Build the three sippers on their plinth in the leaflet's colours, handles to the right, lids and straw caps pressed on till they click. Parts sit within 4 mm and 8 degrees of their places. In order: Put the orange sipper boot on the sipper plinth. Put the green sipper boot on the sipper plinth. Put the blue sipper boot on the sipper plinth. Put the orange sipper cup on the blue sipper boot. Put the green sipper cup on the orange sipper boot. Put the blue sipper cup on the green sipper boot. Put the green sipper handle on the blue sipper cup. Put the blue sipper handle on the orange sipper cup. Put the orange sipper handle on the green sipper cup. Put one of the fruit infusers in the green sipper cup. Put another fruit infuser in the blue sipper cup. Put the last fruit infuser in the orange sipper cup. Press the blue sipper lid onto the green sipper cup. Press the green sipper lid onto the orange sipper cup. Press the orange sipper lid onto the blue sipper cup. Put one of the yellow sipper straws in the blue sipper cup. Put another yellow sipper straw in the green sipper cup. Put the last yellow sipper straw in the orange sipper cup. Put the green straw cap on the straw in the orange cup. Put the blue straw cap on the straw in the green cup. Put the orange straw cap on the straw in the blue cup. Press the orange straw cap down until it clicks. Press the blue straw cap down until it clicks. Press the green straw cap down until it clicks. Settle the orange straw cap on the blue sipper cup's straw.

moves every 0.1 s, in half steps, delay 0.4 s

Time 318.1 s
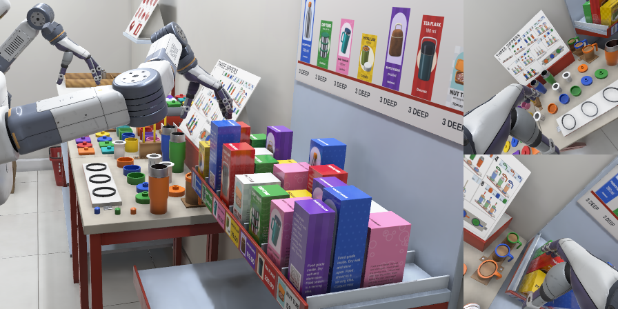C517 R486580604500600500595500532096t515488623i521606624m504606625r487607622l472604602e458553515 L382575676500600500405500468096t515512623i521394624m504394625r487393622l472396602e302585672

hold
B500503500
B500512500
B500525500
B499538500
B499549500
B500558500
B500564500
B499566500
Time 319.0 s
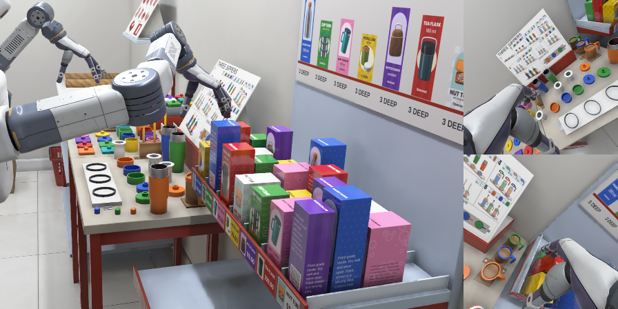C517 R485580609499600501595500532096t515488623i521606624m504606625r487607622l472604602e456553519 L381574681500600501405500468096t515512623i521394624m504394625r487393622l472396602e300585676

B499567500
B499566500
B499562501
B500555501
B500546500
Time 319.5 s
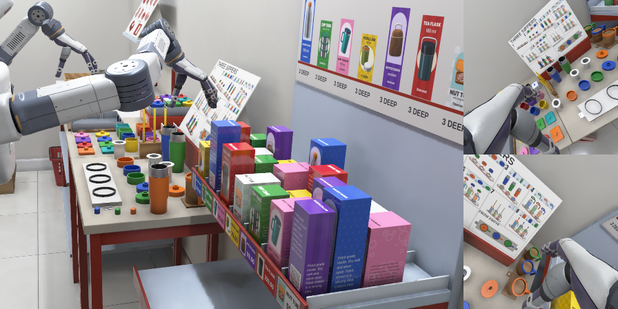C517 R473580643500600500595500532096t515488623i521606624m504606625r487607622l472604602e444553554 L369575716500600500405500468096t515512623i521394624m504394625r487393622l472396602e288585711

B499535500
B499523500
B500510500
hold
hold
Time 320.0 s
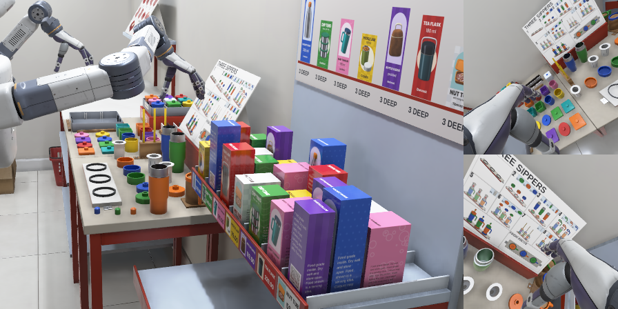C517 R464580668500600500595500532096t515488623i521606624m504606625r487607622l472604602e436553577 L360575741500600500405500468096t515512623i521394624m504394625r487393622l472396602e280585733

hold
hold
hold
hold
hold
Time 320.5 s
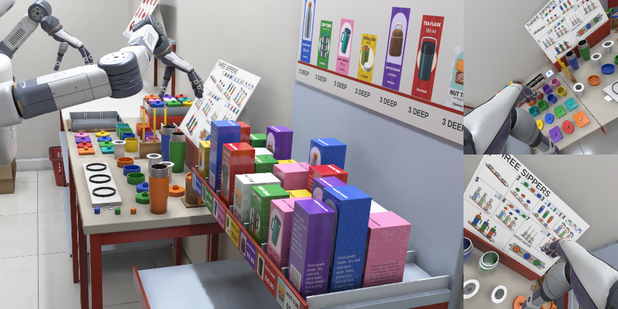C517 R463580671500600500595500532096t515488623i521606624m504606625r487607622l472604602e434553582 L359574743500600500405500468096t515512623i521394624m504394625r487393622l472396602e278585739

hold
hold
hold
hold
hold
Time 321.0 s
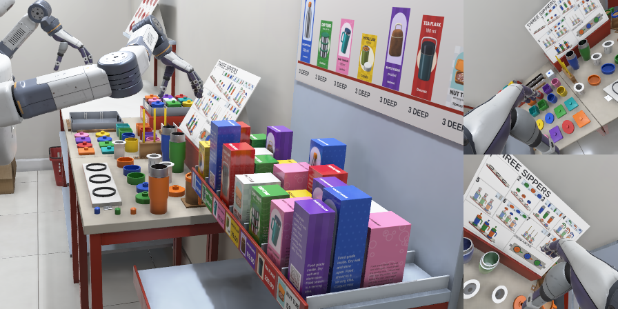C517 R463580671500600500595500532096t515488623i521606624m504606625r487607622l472604602e434553582 L359575743500600500405500468096t515512623i521394624m504394625r487393622l472396602e278585739

L502500499
L504500500
L504500500499502498500
L507502500e507508503
L509502499498504497500e509510504
L512500500500504496500e512510504
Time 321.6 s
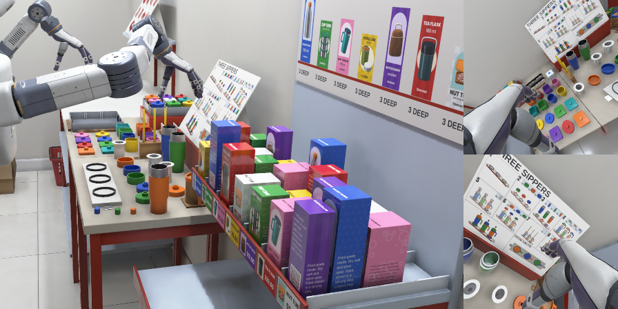C517 R463580671500600500595500532096t515488623i521606624m504606625r487607622l472604602e434553582 L359575744500600500405500468096t515512623i521394624m504394625r487393622l472396602e278585739

L513500499500504496500e512508504
L516500499500504496500e513510506
L518502498500506496500e516510507
L520500497500506496500e516510507
L521498496500506496500e519508507
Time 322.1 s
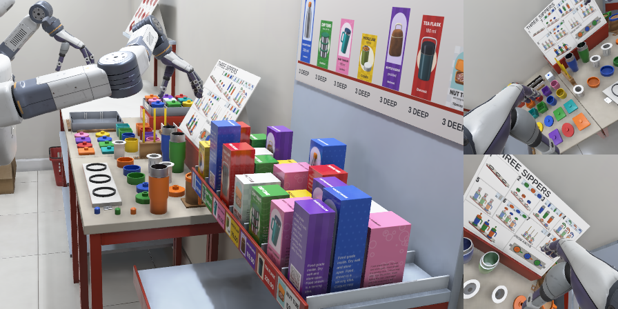C517 R463580671500600500595500532096t515488623i521606624m504606625r487607622l472604602e434553582 L361575743502600499405502470096t515512623i521394624m504394625r487393622l472396602e280586739

L523498495499506494500e519510507
L526496496499508494500e521506508
L528494496500508493500e524504509
L528492496501508494500e525504510
L529494494501508494500e525508510
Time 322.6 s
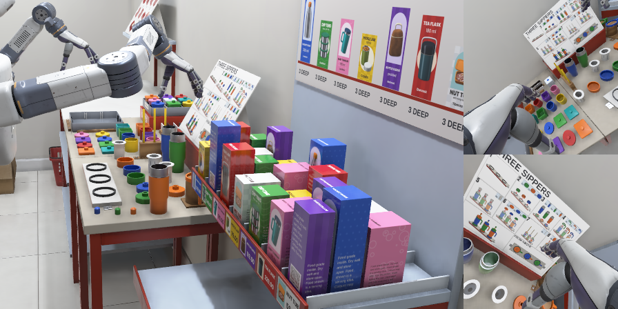C517 R463580671500600500595500532096t515488623i521606624m504606625r487607622l472604602e434552582 L365575743506600499404505474096t515512623i521394624m504394625r487393622l472396602e284588741

L531492493503510493500e530504510
L531488493503510493500e530502510
L531486493503510493500e530498510
L532486492503508493500e522496510
L533486489505508492500e524494509
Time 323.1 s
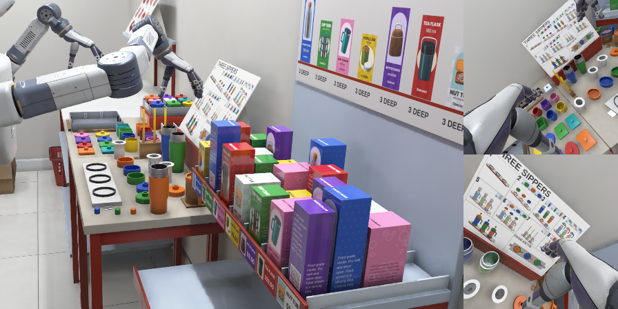C517 R463580671500600500595500532096t515488623i521606624m504606625r487607622l472604602e434553582 L373573742511599498402511481096t515512623i521394624m504394625r487393622l472396602e291590744

L533486489505510492500e529492508
L532486487503510493500e529494508
L534490486502510496500e529494508
L535494481501510497500e529496508
L539500476499512498500e533498508
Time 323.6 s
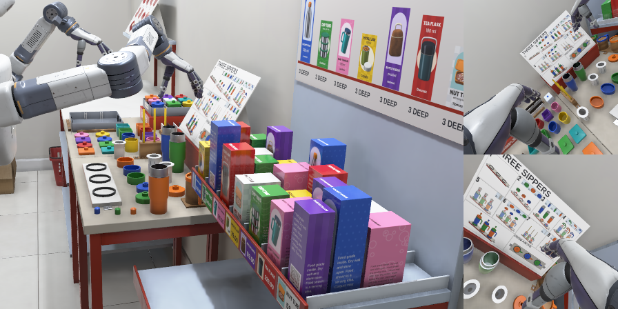C517 R463580671500600500595500532096t515488623i521606624m504606625r487607622l472604602e434553582 L380570740516599500402516489096t515512623i521394624m504394625r487393622l472396602e296589745

L539506468497512499500e535498507
L542510465496514500500e532498506
L541510460494514501500e536496506
L542510457494514501500e541494505
L541510456495514503500e541492505
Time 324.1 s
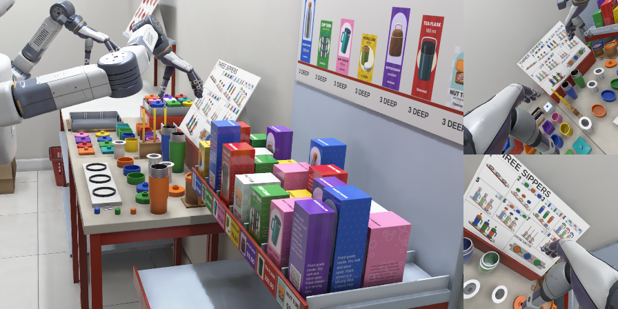C517 R463580671500600500595500532096t515488623i521606624m504606625r487607622l472604602e434553582 L388568736519598500402519498096t515512623i521394624m504394625r487393622l472396602e303587747

L540510454496514505500e536490506
L536508456496514505500e535482504
L534508456498512504500e533482503
L530508458500512504500e530476503
L527506460500512504500e527474502
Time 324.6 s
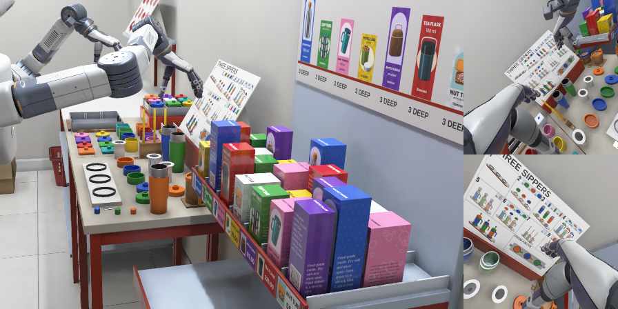C517 R463580671500600500595500532096t515488623i521606624m504606625r487607622l472604602e434553582 L399571725516598494402517510096t515512623i521394624m504394625r487393622l472396602e314585749

L524504464501510506500e521474503
L523506465501508506500e524474501
L519506467503508505500e520474502
L517506471503506505500e515472502
Re500502500 L513504475505506504500e513472499
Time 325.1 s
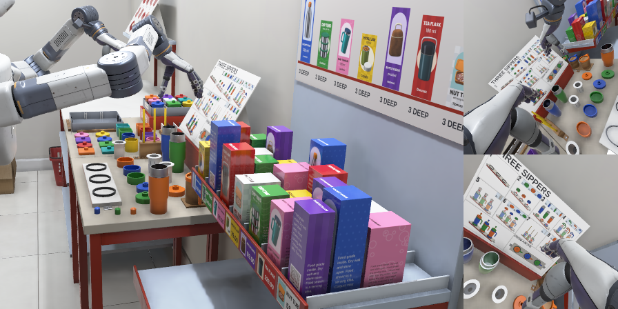C517 R463580671500600500595500532096t515488623i521606624m504606625r487607622l472604602e434553582 L406572715511599492403513519096t515512623i521394624m504394625r487393622l472396602e320581750

L512504478505504504500e511474498
L511504479503504505500e511472498
L508504483503504505500e511476498
L509504488505502504500e506476499
L506504491504502502500e508482497
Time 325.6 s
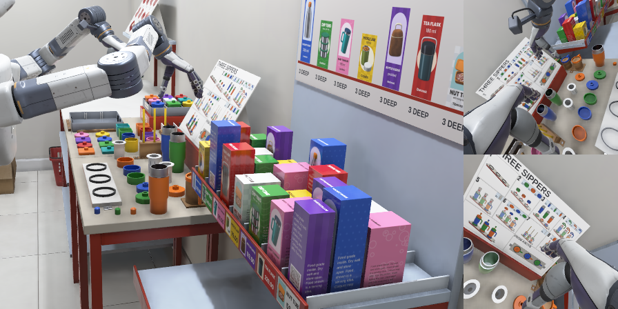C517 R463580671500600500595500532096t515488623i521606624m504606625r487607622l472604602e434553582 L410574708506600494403507525096t515512623i521394624m504394625r487393622l472396602e325574750

L506502491504500502500e503478498
L505502492502502503500e502482499
L503504493502500503500e502486499
Le503490498
L501502497503500501500
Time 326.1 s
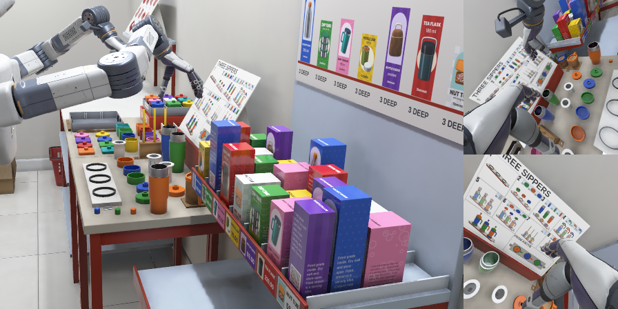C517 R463580671500600500595500532096t515488623i521606624m504606625r487607622l472604602e434553582 L412575704502600498404503528096t515512623i521394624m504394625r487393622l472396602e327568749

hold
hold
hold
hold
R498502501501500502500
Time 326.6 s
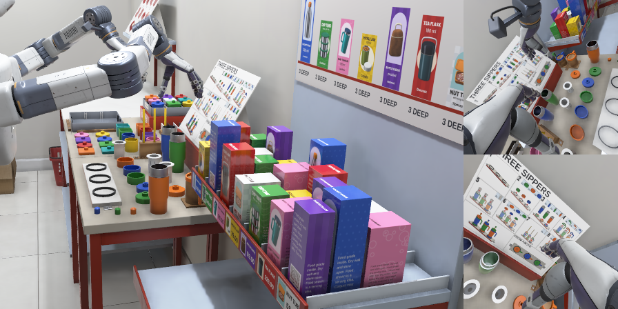C517 R463580671500600500595500532096t515488623i521606624m504606625r487607622l472604602e434553582 L413576703500600500404500528096t515512623i521394624m504394625r487393622l472396602e328565749

R496502505505500504500
R489504509512498509500e504500491
R484506512517498513500e504498481
R478506514522498517500e507500477
R473504517525498522500e507504474
R468504520531500528500e508504471
R461500520534500533500e508504464
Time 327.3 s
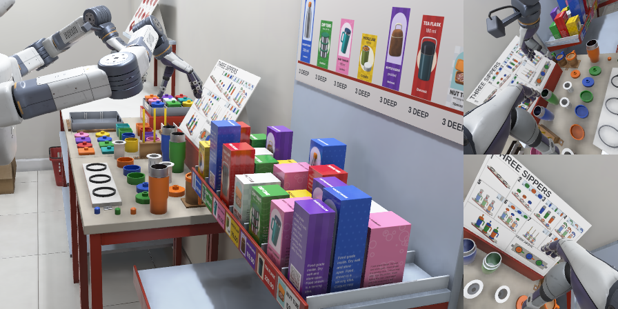C517 R462581672497600503595502532096t515488623i521606624m504606625r487607622l472604602e435553582 L413576703500600500404500528096t515512623i521394624m504394625r487393622l472396602e328565749

R453496520540502538500e510506459
R446486519543504546500e509508454
R442480517547508553500e509506450
R440468514550510561500e508508445
R439456508549512568500e507510439
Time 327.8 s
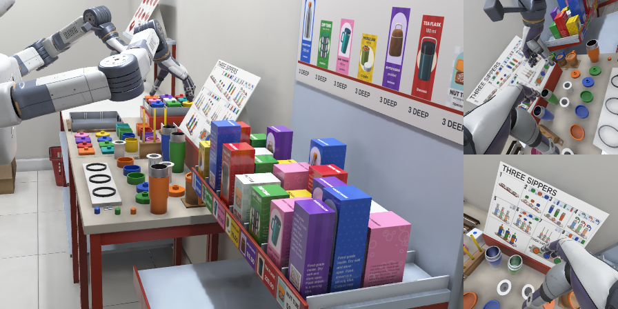C517 R453581678475593528593514535096t515488623i521606624m504606625r487607622l472604602e437554573 L413576703500600500404500528096t515512623i521394624m504394625r487393622l472396602e328565749

R443442500550514577500e506516442
R451432490550518584500e504516434
R463422483551522593500e501514429
R478414472550526599500e498514428
R497410462548528607500e495516428
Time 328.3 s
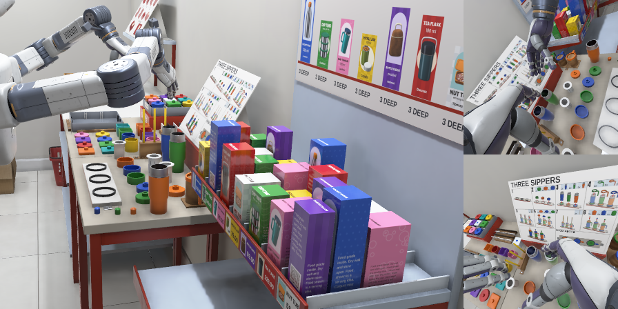C517 R439574683446560559584539538096t515488623i521606624m504606625r487607622l472604602e438555563 L413576703500600500404500528096t515512623i521394624m504394625r487393622l472396602e328565749

R519412448547530614500e492518427
R544422438545532618500e488518425
R566438424544534623500e485522422
R584456412543538626500
R601478402543540629500
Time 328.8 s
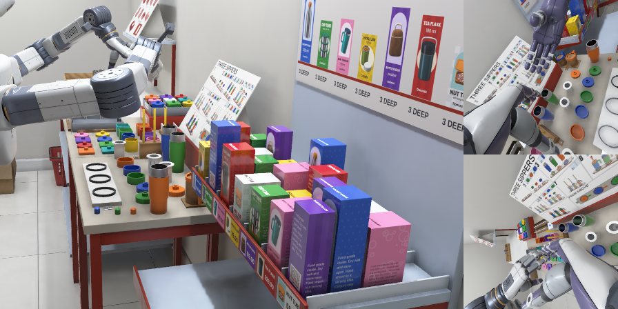C517 R431552679443483581547573549096t515488623i521606624m504606625r487607622l472604602e438558547 L413576703500600500404500528096t515512623i521394624m504394625r487393622l472396602e328565749

R611502391544542631500
R612526385543544626500
R607544381542548620500
R594556383539548612500
R580562387538546606500
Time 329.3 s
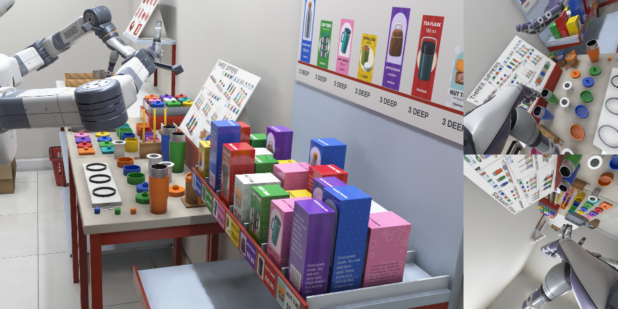C517 R454536657529431566482564575096t515488623i521606624m504606625r487607622l472604602e433562525 L413576703500600500404500528096t515512623i521394624m504394625r487393622l472396602e328565749

R566562391535544598500
R550558398534542592500
R533554406532540586500
R517550414530538583500e481504474
R503546425529534576500
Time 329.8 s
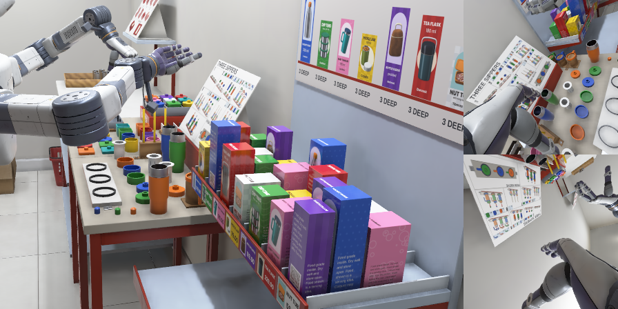C517 R478548630593474526477515596096t515488623i521606624m504606625r487607622l472604602e427565514 L413576703500600500404500528096t515512623i521394624m504394625r487393622l472396602e328565749

R489544434527532573500
R477538441524528570500
R467532447520526566500
R460528454517522562500
R454524460517520558500
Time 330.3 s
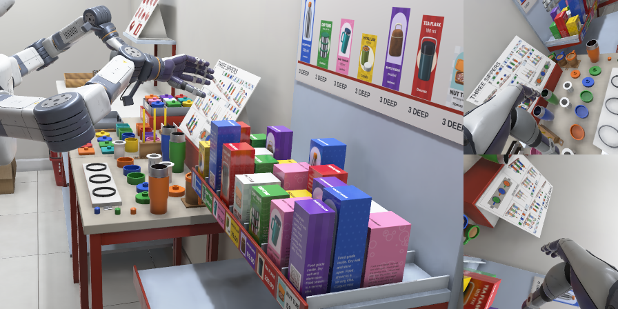C517 R485564606591541497511483598096t515488623i521606624m504606625r487607622l472604602e422565506 L413576703500600500404500528096t515512623i521394624m504394625r487393622l472396602e328565749

R450518465516518556500
R448512469514516553500
R446508474511512548500
R449504478509510541500
R453502482507508538500
